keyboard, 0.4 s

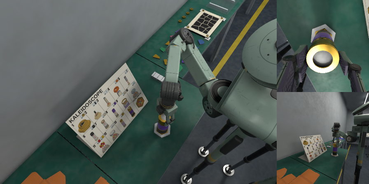R 104 919 419, 0 100 0, -53 0 85, 58. Base. Camera 1088, -2 85 52, 100 3 0

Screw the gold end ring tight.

> w1 e48 x6
